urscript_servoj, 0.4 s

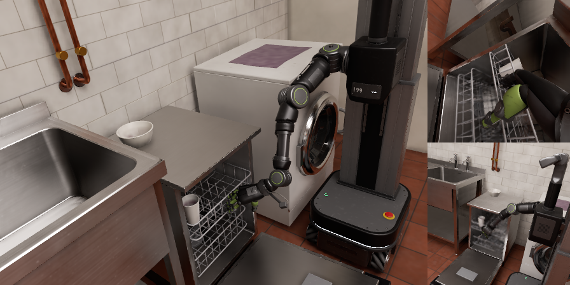R joints 75 14 29 49 58 56 -67, 569 -290 282, -5 -40 -91, 74 -63 24, 83, tips 16 -2 114, 25 99 110, 6 102 115, -11 101 110, -29 98 90. Torso joints 564. Camera 1365 338 1175, -64 -59 -50, -62 78 -12
servoj([1.3163, 0.2472, 0.5112, 0.8471, 1.0202, 0.9699, -1.1767])
rq_move(0)
set_thumb([0.016, -0.002, 0.114])
set_index([0.025, 0.099, 0.110])
set_middle([0.006, 0.102, 0.115])
set_ring([-0.011, 0.101, 0.110])
set_little([-0.029, 0.098, 0.090])
set_torso([0.564])

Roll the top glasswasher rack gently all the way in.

servoj([1.2643, 0.2712, 0.5217, 0.7181, 1.0702, 0.9427, -1.2559])
set_thumb([0.016, -0.002, 0.113])
set_index([0.025, 0.100, 0.109])
set_ring([-0.011, 0.102, 0.110])
set_little([-0.030, 0.097, 0.090])
